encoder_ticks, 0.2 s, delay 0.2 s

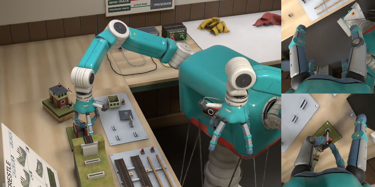R joints 119 51 -109 73 124 -80 55, 568 -231 904, -2 0 -100, 95 -32 -1, 14, tips 0 -15 123, 84 0 118, 0 12 123, -79 0 120. L joints 157 75 -120 86 -45 105 -56, 412 325 1132, 0 0 -100, 0 -100 0, 126, tips 0 73 123, 73 0 123, 0 -73 123, -73 0 123. Torso joints 277. Base. Camera 1197 927 1919, -51 -66 -56, -80 60 1
3407,2630,805,2881,3456,1133,2678,14,0,-15,123,84,0,118,0,12,123,-79,0,120,3829,2896,680,3026,1531,3246,1409,126,0,73,123,73,0,123,0,-73,123,-73,0,123,277,0,0,2048

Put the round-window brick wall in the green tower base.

3443,2694,861,2973,3436,1079,2372,22,0,-18,123,92,0,112,0,18,123,-95,0,110,3828,2896,679,3027,1531,3244,1409,126,0,73,123,73,0,123,0,-73,123,-73,0,123,278,0,0,2048
